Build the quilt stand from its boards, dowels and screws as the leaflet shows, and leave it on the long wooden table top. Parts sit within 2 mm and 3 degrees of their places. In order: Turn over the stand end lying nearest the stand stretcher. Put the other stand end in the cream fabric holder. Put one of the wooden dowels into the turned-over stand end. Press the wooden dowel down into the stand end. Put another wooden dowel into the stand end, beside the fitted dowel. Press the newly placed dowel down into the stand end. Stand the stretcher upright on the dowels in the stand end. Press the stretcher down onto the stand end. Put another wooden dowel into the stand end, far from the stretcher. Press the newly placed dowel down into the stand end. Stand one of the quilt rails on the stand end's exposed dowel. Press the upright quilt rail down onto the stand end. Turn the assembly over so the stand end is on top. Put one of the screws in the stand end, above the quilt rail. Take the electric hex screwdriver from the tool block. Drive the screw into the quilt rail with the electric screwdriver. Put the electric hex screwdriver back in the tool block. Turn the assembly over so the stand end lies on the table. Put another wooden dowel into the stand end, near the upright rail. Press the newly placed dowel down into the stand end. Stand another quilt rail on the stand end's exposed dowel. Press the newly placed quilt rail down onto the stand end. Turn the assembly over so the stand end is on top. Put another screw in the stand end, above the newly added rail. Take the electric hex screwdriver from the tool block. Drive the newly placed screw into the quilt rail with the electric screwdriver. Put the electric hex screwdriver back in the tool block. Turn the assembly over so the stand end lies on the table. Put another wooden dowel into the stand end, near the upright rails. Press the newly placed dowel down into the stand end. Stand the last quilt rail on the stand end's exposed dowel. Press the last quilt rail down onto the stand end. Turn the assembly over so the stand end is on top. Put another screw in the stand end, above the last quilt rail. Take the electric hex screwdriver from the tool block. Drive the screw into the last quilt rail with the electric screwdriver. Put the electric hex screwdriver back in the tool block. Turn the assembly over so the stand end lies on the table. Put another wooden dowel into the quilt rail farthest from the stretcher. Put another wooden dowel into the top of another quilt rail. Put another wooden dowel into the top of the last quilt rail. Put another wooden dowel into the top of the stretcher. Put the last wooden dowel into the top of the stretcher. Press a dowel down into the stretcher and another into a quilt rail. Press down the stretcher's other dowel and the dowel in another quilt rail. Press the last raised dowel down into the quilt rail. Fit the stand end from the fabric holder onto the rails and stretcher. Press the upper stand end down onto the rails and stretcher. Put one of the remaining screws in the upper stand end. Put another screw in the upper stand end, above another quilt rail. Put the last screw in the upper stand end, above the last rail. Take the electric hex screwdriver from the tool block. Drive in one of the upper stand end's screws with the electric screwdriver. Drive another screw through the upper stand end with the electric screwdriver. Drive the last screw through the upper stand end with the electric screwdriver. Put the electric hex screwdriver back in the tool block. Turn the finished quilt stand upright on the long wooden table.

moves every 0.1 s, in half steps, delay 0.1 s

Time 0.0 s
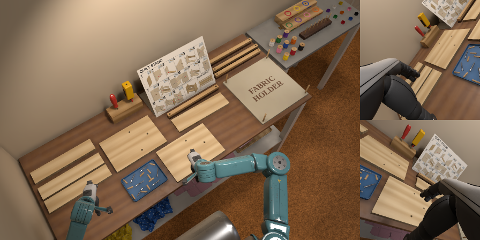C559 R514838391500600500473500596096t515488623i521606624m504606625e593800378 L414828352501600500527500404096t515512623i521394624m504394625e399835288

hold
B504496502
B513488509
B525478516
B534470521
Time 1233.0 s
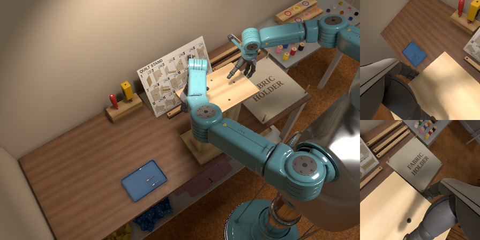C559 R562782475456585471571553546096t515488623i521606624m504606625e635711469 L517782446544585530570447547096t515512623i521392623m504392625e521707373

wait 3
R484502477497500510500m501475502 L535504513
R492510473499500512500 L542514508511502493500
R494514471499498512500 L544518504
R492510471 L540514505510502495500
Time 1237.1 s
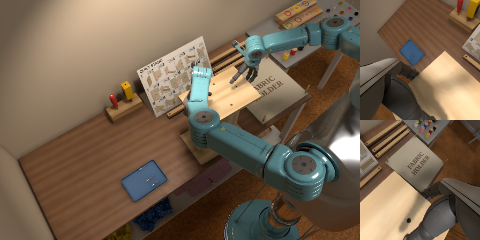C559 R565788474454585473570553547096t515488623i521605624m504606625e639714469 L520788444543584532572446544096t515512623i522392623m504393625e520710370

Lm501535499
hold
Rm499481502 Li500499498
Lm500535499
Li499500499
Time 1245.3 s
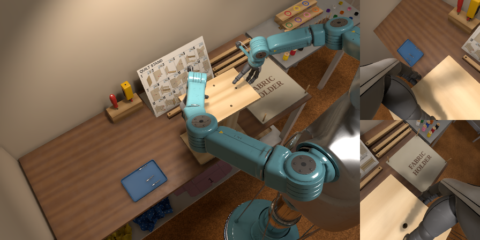C559 R569791476451583472568556548090t516488623i521593627m504594628e644716471 L517791442545582535570443542094t515512623i521399626m504408627e518712367

R500500500i500498500m500502499 Lm500501500
Ri500499500m500504499 Lm500499500
Ri500500499m500510498 L500500500m500497500
Ri500501500m500510498 Lm500495500
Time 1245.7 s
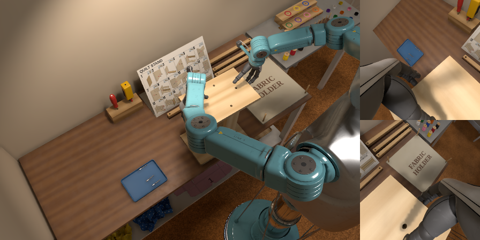C559 R569791476451582472567557547093t516488623i521593627m504599627e644716471 L517791442546582535570443542096t515512623i521397625m504407627e518712367

Lm500493500
Ri500502500 Lm500489498
Ri500509498m500502500
Ri500511498m500501500 Lm500494499
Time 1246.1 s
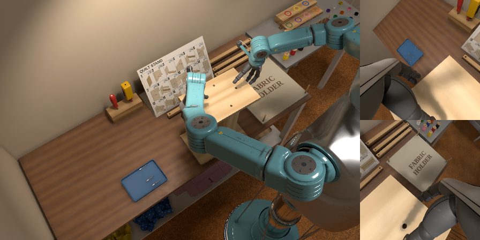C559 R569791476450582472567557547096t516488623i521595627m504605625e644716471 L517791442546582535570443542096t515512623i521397625m504397626e518712367

L500500500
hold
Ri500501500
hold
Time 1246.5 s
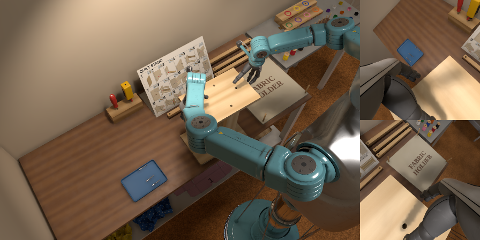C559 R569791476451582472567557547096t516488623i521604625m504606625e644716471 L517791442546582535570443542096t515512623i521397625m504393625e518712367

hold
hold
hold
hold
R496476496 L502478502
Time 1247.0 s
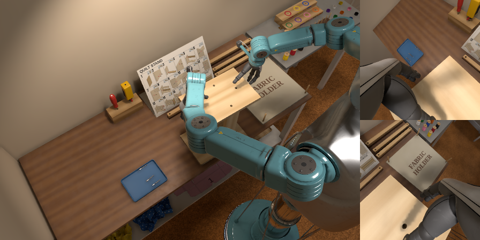C559 R569791476451582472567557547096t516488623i521605624m504606625e644716471 L517791442546582535570443542096t515512623i521397625m504393625e518712367

R493450493500502500500 L504454502
R495436492498506502500 L502436498500494498500
R501438494494512503500 L501434494498486496500
R503454492492518505500 L498448496499480494500
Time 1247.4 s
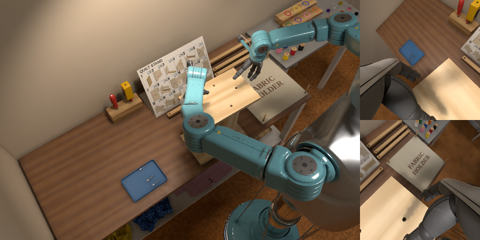C559 R568780474448581473569558543096t516488623i521605624m504606625e646711473 L517779442545581537567442546096t515512623i521396625m504393625e515706365

R503474492490522505500 L500466496499476492500
R503486490488524505500 L501478494497474492500
R503488488488524503500 L499478494497474492500
R505488488490524503500 L499480494497472492500
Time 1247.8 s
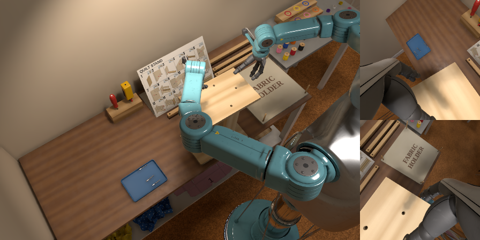C559 R568775472441577476573564526096t516488623i521605624m504606625e648710474 L517773441542580543555439558096t515512623i521396625m504393625e513704363

R507490489490526503500 L501480494497472492500
R505490488488526503500 L503480494497472492500
R505490488486526503500 L503480494497472492500
R505490488486524503500 L501482492495472492500
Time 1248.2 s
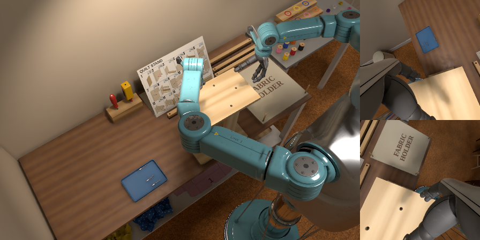C559 R569773470436574481574566507096t516488623i521605624m504606625e651711475 L517769440537578550538438569096t515512623i521396625m504393625e513702362

R507490487488526503500 L501482490495472492500
R507488487488526501500 L501480490495474494500
R507488487486526501500 L503480490495474494500
R507488487486524501500 L503480492493472491500
